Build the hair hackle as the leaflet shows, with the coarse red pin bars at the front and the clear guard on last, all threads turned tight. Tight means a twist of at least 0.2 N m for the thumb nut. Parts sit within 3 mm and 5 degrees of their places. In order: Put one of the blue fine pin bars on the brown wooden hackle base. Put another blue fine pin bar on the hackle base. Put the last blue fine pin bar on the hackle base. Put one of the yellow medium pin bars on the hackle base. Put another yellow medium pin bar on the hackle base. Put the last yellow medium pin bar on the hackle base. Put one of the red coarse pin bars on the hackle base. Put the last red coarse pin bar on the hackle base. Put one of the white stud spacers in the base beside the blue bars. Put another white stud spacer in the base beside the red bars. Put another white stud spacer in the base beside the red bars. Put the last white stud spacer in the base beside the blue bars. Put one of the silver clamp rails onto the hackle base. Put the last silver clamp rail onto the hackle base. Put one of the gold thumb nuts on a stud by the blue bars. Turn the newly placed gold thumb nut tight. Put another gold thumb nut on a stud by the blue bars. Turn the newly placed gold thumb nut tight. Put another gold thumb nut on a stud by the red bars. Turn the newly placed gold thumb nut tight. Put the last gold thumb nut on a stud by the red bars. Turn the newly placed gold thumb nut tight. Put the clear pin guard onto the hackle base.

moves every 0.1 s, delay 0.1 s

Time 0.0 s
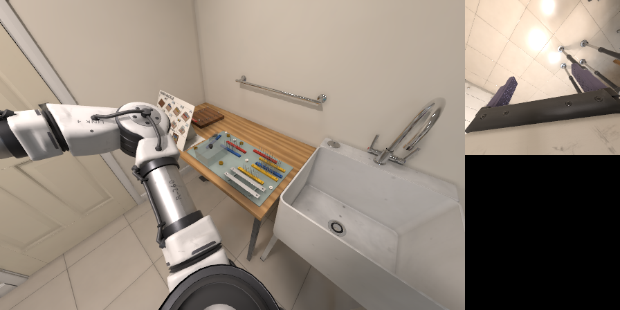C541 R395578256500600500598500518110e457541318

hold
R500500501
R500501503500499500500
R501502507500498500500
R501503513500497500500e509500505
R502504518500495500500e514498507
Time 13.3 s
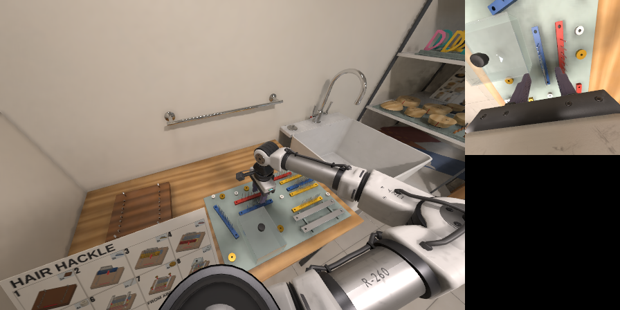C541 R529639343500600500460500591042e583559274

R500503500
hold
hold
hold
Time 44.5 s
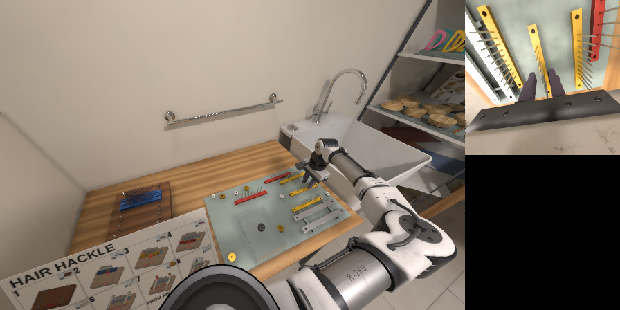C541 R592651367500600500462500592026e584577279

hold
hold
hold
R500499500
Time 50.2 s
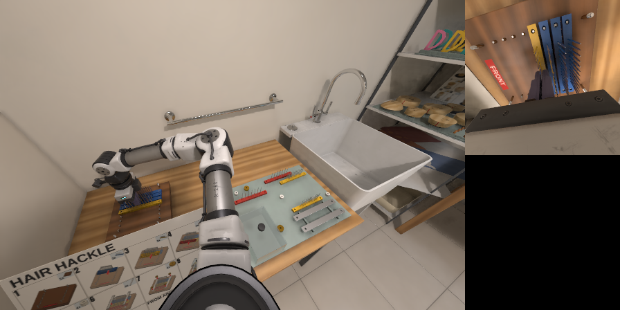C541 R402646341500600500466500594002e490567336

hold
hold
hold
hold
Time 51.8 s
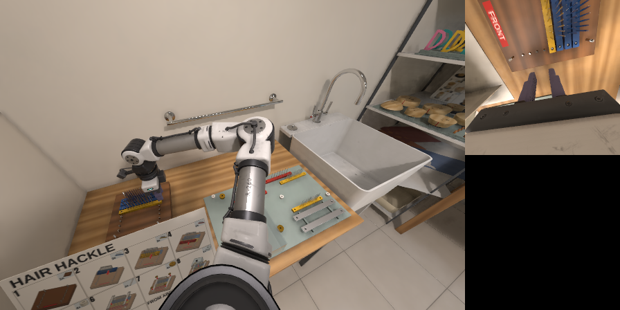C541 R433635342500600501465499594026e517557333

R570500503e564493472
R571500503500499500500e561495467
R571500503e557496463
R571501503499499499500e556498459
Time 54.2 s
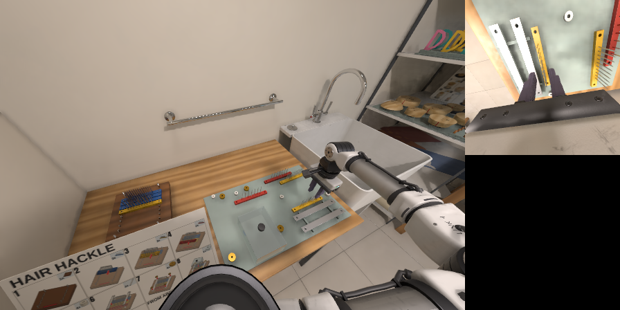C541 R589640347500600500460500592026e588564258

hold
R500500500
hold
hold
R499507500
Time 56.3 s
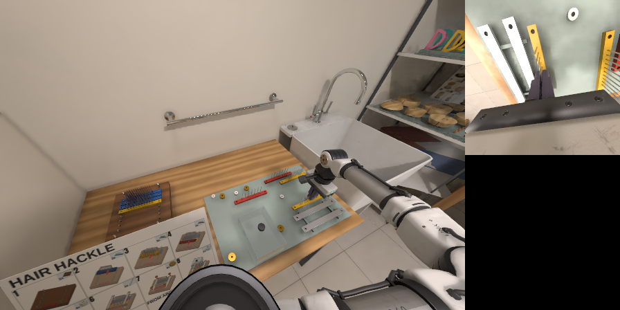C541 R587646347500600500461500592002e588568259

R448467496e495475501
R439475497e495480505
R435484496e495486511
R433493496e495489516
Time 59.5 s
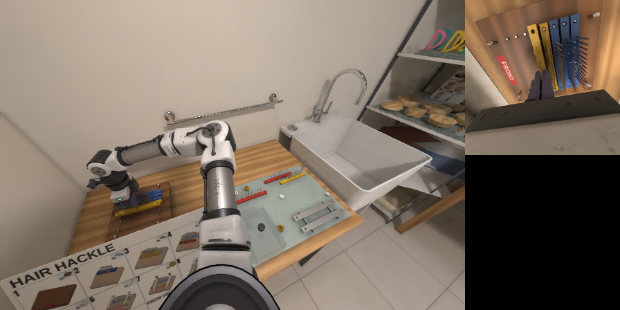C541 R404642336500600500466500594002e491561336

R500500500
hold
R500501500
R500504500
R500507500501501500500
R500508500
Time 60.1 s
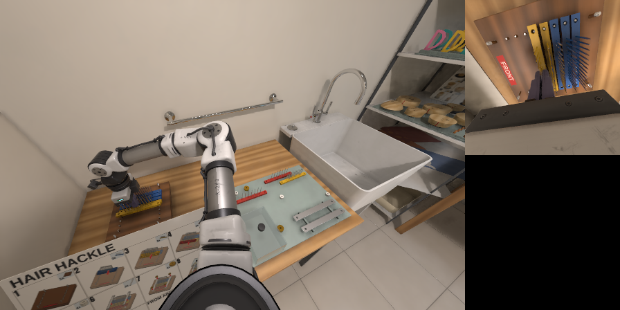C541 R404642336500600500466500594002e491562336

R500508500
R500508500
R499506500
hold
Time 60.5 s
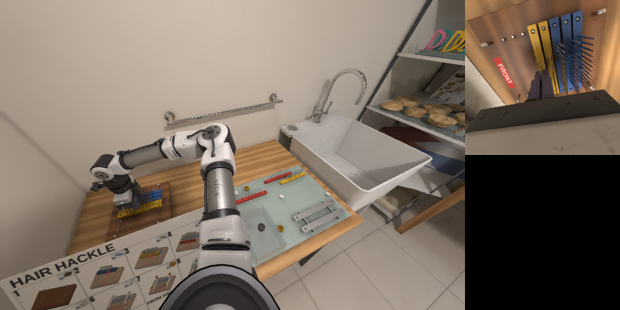C541 R404646336500600501466499594002e491563336

hold
hold
R500501500500500500510
R500501500500500500508
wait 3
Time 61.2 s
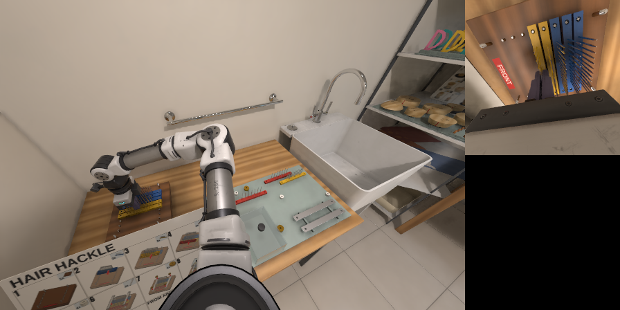C541 R404646336500600501466499594004e491564336

hold
R500497500
R500490500e502493499
R501480500e503487498
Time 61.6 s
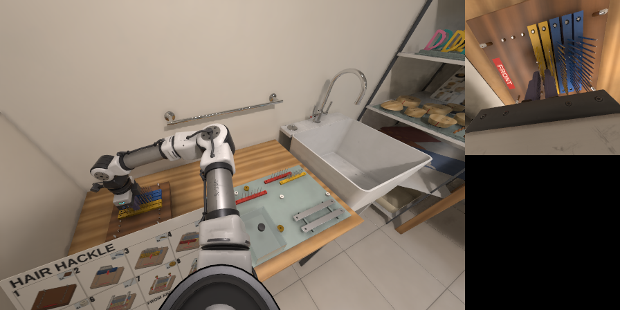C541 R404646336500600501466499594010e491563336

R502473500e504483497
R512474503e514486498
R527484508499499500500e528490499
R544492514499499500516e543491498
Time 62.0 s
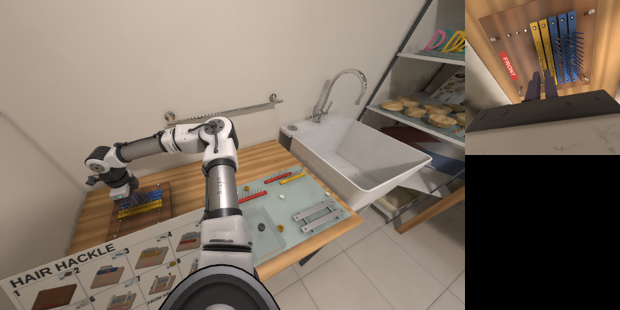C541 R409636337500600501466499594010e497557335

R557497517e554492495
R565498518e561493491
R568499518500499500500e562493486
R568499519e560495482
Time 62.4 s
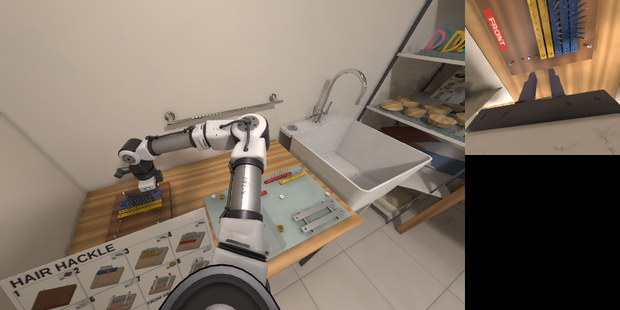C541 R430635343500600500465500594026e514555333

R567500519500499499500e559498479
R567500519e556499476
R568500519500499499500e552498473
R568500519e548499471
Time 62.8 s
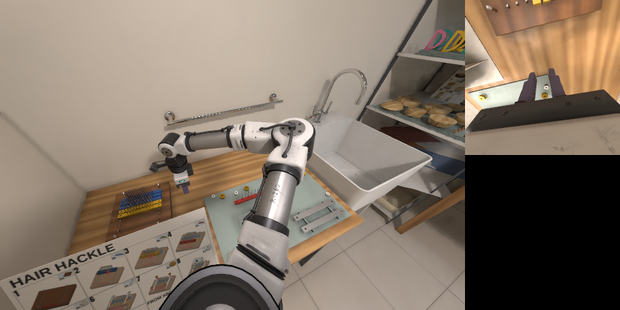C541 R457635351500600500464500593026e537553325

R567500519500499500500e544499469
R567501519e541501468
R568500519e536501468
R568500519500499499500e532504470
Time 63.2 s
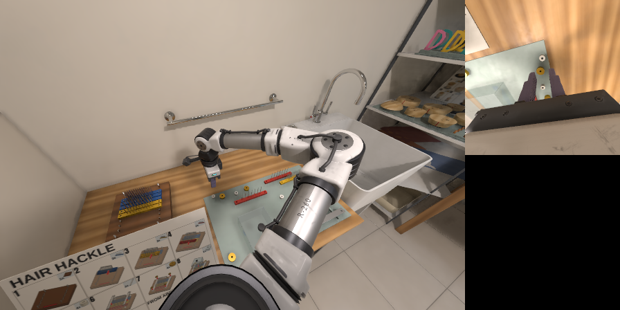C541 R484635358499600500463500593026e556553313

R567500519e528504471
R567500519e524505473
R567500519500499500500e521505475
R567500519e518506478
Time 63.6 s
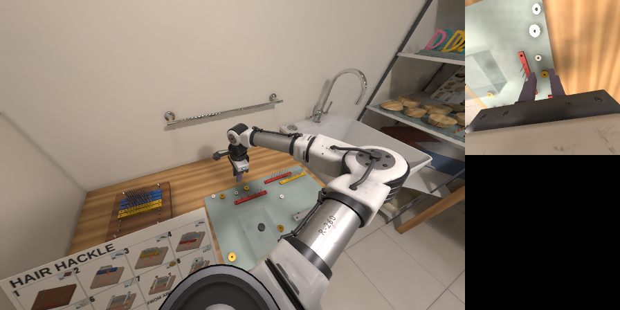C541 R511634366500600500462500592026e568555301

R567500519e515507481
R568500519500499499500e512508484
R568500519e509510489
R567500519e506509493
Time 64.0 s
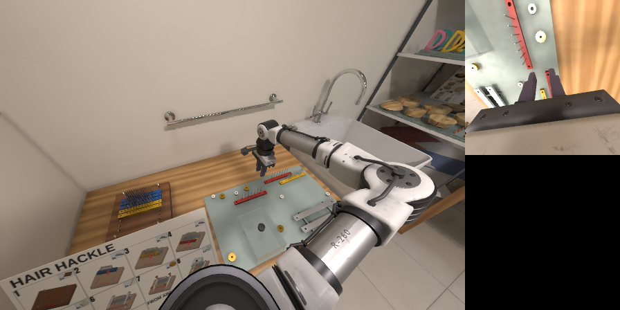C541 R541635374500600500460500592026e575559292

R567501519501499500500e504509497
R566502519e501510503
R566505519e499514507
R560508517e496515512
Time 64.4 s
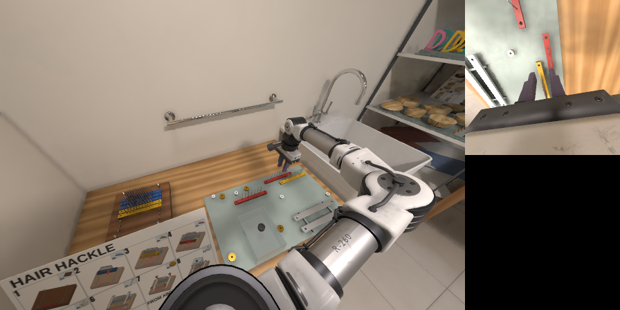C541 R565635381499600500459500591026e576562292

R550511514500499499500
R534512510
R517513506
R505511503
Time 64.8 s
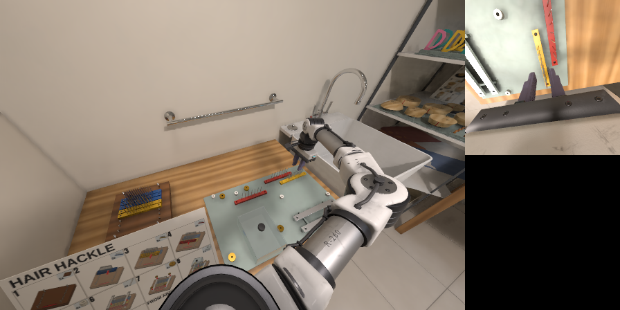C541 R583639386499600500458500591026e574568296

hold
hold
hold
hold
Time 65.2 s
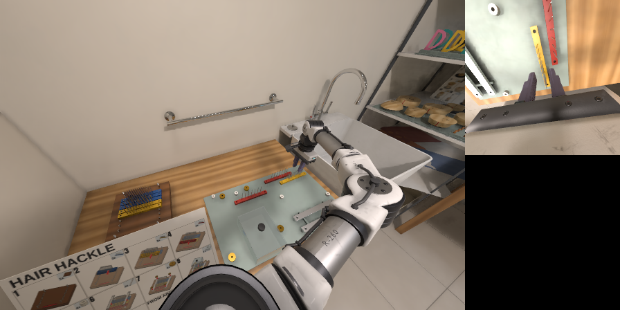C541 R584641386500600500458500591026e574570297

R500507500
R500514499
R500521499
R500522500e499508501
R500518500
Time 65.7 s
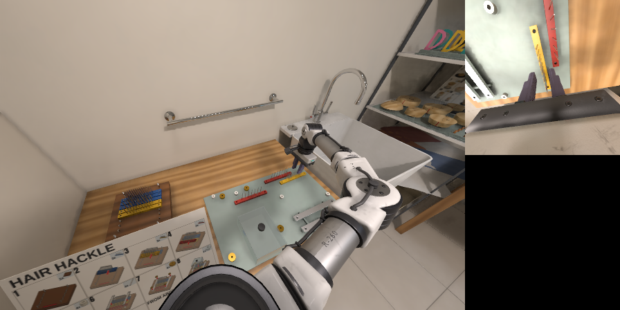C541 R584646386500600500458500591026e574573297

R500512501500500500474
hold
hold
hold
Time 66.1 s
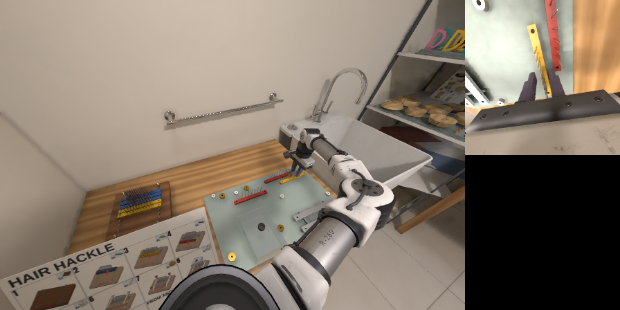C541 R584651386500600500458500591012e574575298

hold
hold
R500499500
R499494500
R498485499
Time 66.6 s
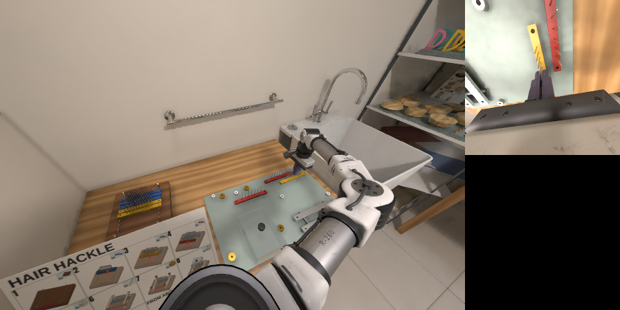C541 R584651386500600500458500591002e574575298

R493471497
R485459495
R471453492e504469487
R459456487500501500500e504467485
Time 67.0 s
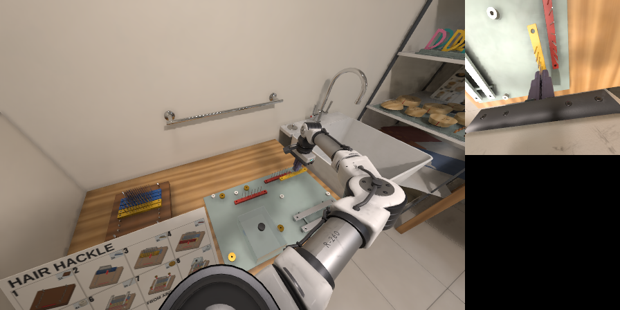C541 R581641385500600500458500591002e575569296

R448464484e502468486
R442476481e501477489
R438486481e499482493
R437494480499501501500e498487497
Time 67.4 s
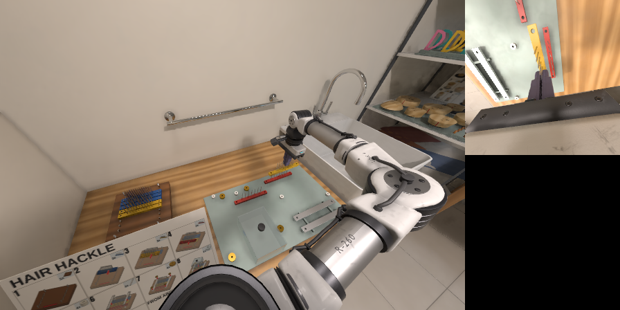C541 R562627379501600501459500591002e576558290

R435498480e495489503
R435499481e493490507
R435501480500501500500e491491510
R436501480e489491513
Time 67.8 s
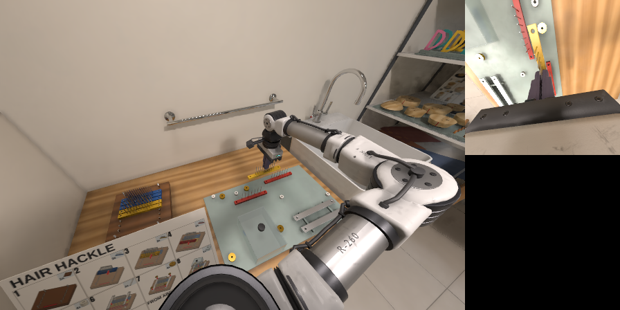C541 R536625371500600500460500592002e574553291

R435500480e486492517
R436500480499501501500e487503521
R436500481e486511525
R436500481e482507527
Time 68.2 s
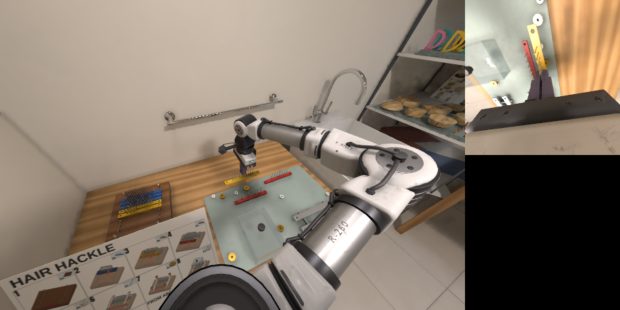C541 R511625363501600500462500592002e569550297

R436500480e476499528
R436500480500501500500e470495530
R436500480e467496531
R436500480e463496531
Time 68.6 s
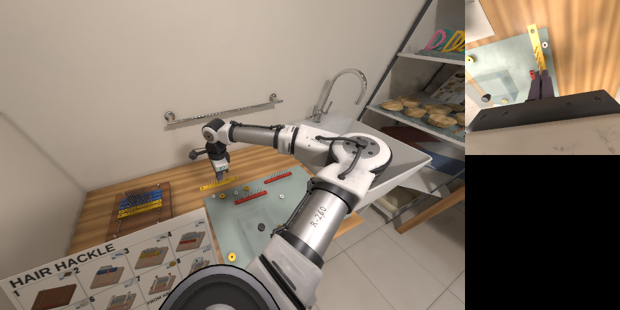C541 R485625356500600500462500593002e560551308

R436500480500501501500e459497530
R436500480e455497529
R436500481e451498528
R436500481e448499526
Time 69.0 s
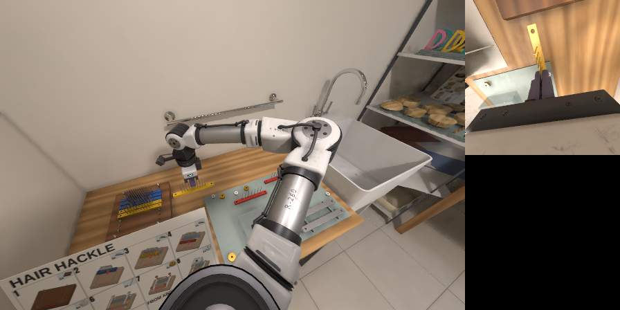C541 R459625348500600500464500593002e544549320

R436500480500501500500e445500523
R436499480e443502520
R436500480e441503516
R438502481500501501500e442504512
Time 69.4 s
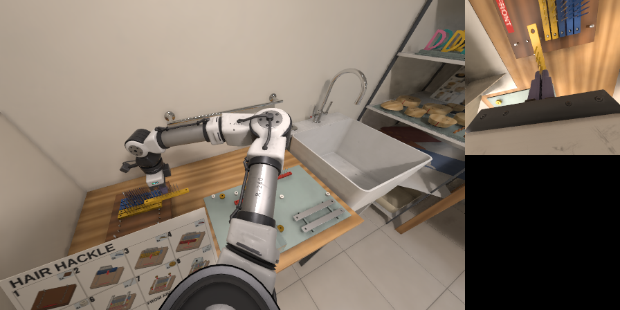C541 R434625340501600500465500594002e521549330

R444504483e446505508
R452505485e454507505
R467511490e467508503
R481518494
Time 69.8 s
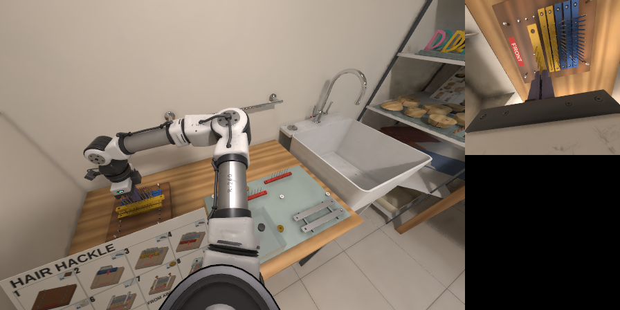C541 R409627332500600500466500594002e496553334

R492527498
R497533499
R500529500e496514503
R500519500e497507501
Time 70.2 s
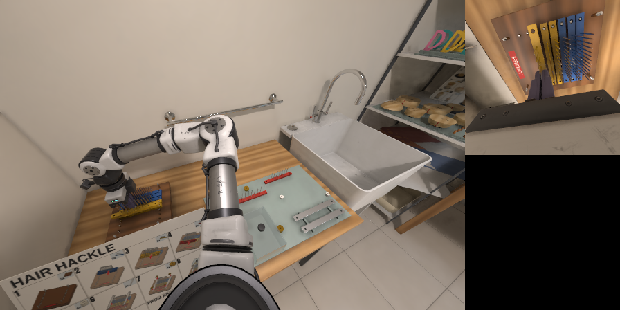C541 R406637331500600500466500594002e493558335

R501508500
hold
R500500501
hold
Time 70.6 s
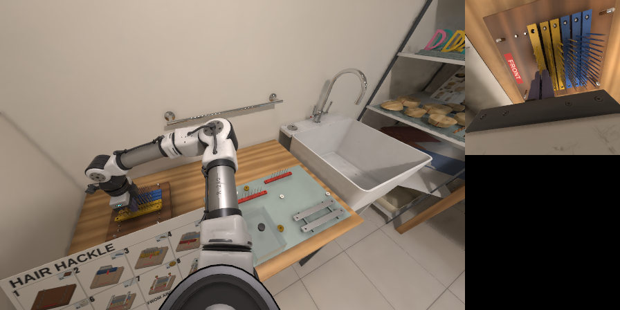C541 R406642331500600500465500594002e493559335

R500500500
R500501500
R500503501500501500500
R500506501
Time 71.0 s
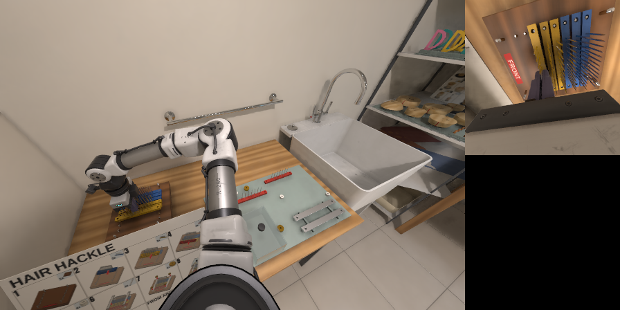C541 R406642331500600500465500594002e493559335

R500509500
R500509500
R500508500
R500505500
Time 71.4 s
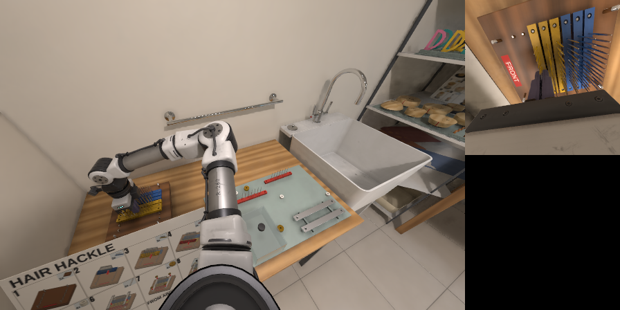C541 R406646331500600500466500594002e492562336

hold
hold
R500501500500500500510
R500501500500500500508
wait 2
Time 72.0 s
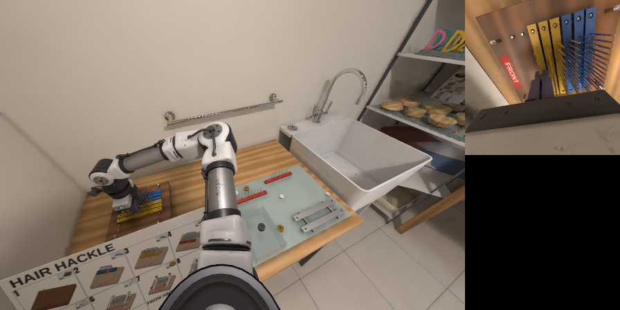C541 R405646331500600500466500594006e492562336

R500500500
R500494500
R500486500
R501476501e502485497
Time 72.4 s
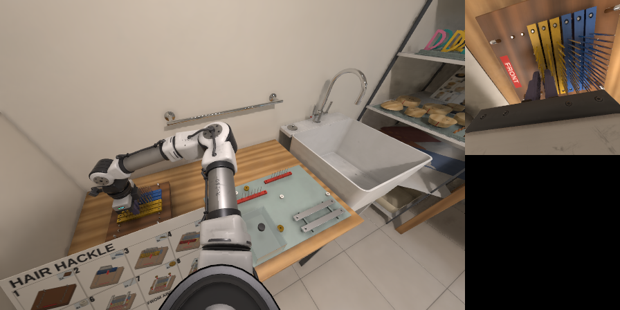C541 R406646331500600500466500594010e492562336

R505472501
R518478506
R533488511500500500516
R549495518e547492496
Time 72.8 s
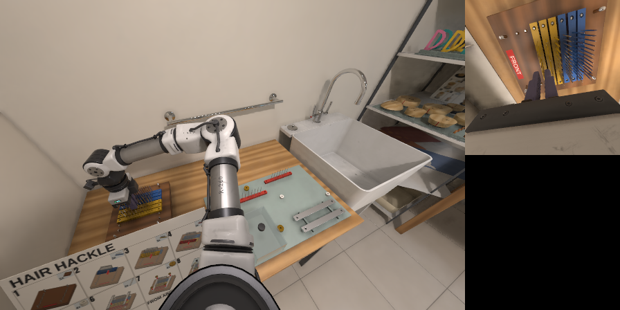C541 R408636332500600500466499594010e496556335

R559497522500499500500e555490492
R564498523e560492488
R565499523e559497485
R565500523500499499500e557499482
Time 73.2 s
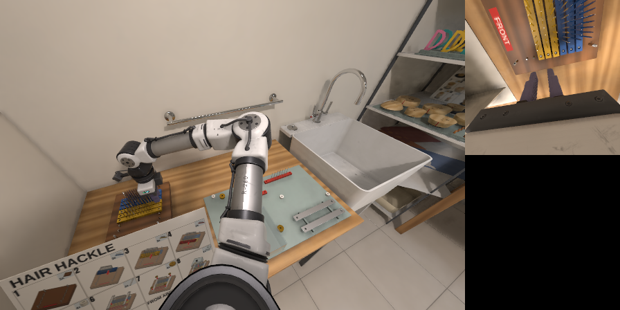C541 R430635340500600501465499594026e517553332

R566500524e555498478
R566500523e552499475
R566500523e548500473
R565500523500499500500e544501472
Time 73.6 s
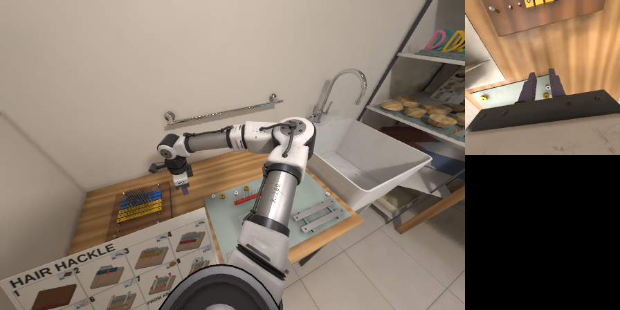C541 R456634349500600501465499594026e540553324

R565500523e540501471
R565500523e536502471
R565500523e532504472
R565500523500499499500e527504474
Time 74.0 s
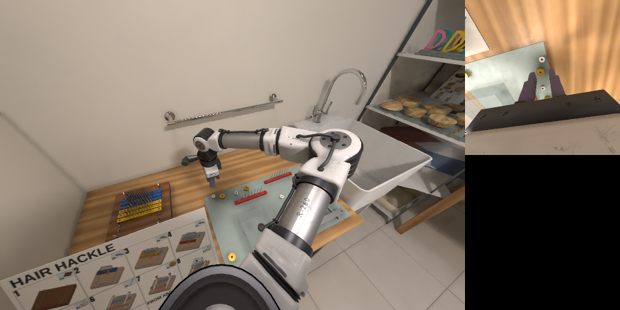C541 R483634358499600500464499593026e557553312

R565500523e524505476
R565500523e520504478
R565500523e517506481
R565500523e514507484
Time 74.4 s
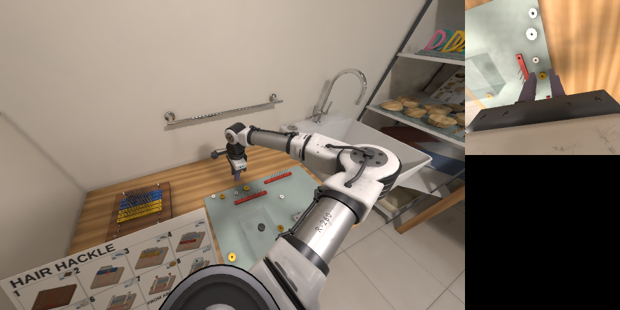C541 R509634368500600500463500593026e567556302

R565500523500499500500e512509487
R565500523e509510491
R565502523e506510495
R564503523e503511499
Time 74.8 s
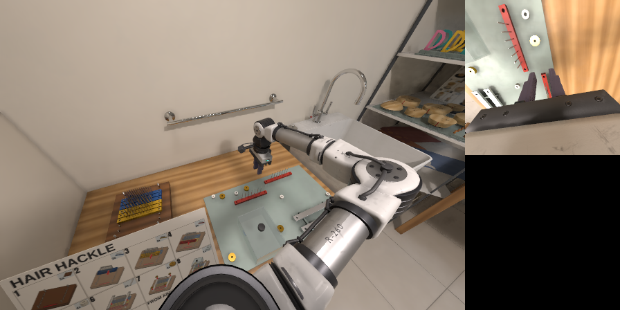C541 R535634377500600500462500592026e572559297

R562506522501499499500e501513503
R553509519e499514506
R541512515e498514507
R523513509e498511506
